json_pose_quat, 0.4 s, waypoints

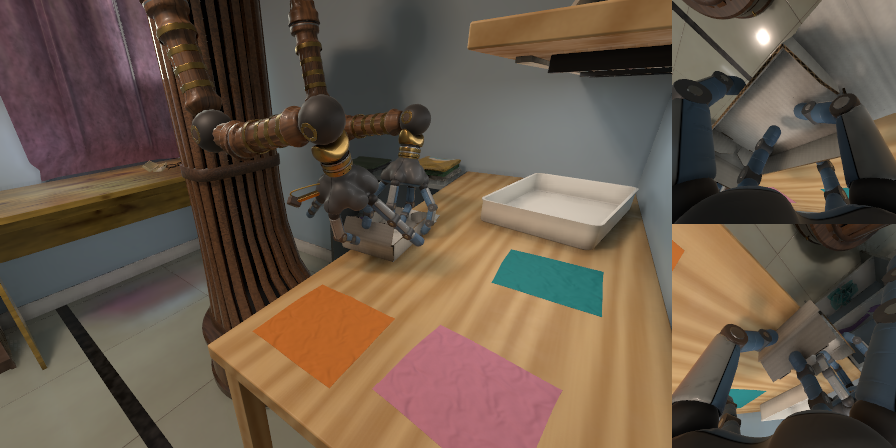R 610 -121 877, -4 42 -90, -8 90 43, 30, tips 0 -25 179, 146 0 158, 0 24 178, -143 0 160. L 592 74 827, 2 -29 -96, -9 95 -29, 33, tips 0 32 176, 80 0 178, 0 -20 179, -81 0 179. Base. Camera 1010 -642 1178, -62 68 -40, 75 66 -4
{"right": {"position": [0.610, -0.121, 0.877], "rotation": [0.008, 0.044, -0.975, -0.218], "gripper": 0.030, "thumb": [0.000, -0.025, 0.179], "index": [0.146, 0.000, 0.158], "middle": [0.000, 0.024, 0.178], "ring": [-0.143, 0.000, 0.160]}, "left": {"position": [0.592, 0.074, 0.827], "rotation": [0.002, -0.047, 0.988, -0.145], "gripper": 0.033, "thumb": [0.000, 0.032, 0.176], "index": [0.080, 0.000, 0.178], "middle": [0.000, -0.020, 0.179], "ring": [-0.081, 0.000, 0.179]}, "base": [0.000, 0.000, 0.000]}

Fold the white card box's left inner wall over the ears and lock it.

{"right": {"position": [0.609, -0.099, 0.874], "rotation": [0.009, 0.044, -0.975, -0.219], "gripper": 0.031, "index": [0.147, 0.000, 0.157], "middle": [0.000, 0.025, 0.179], "ring": [-0.147, 0.000, 0.156]}, "left": {"position": [0.592, 0.072, 0.821], "rotation": [0.001, -0.045, 0.987, -0.154], "gripper": 0.038, "thumb": [0.000, 0.038, 0.179], "index": [0.074, 0.001, 0.179], "middle": [0.000, -0.020, 0.178], "ring": [-0.072, 0.001, 0.179]}}
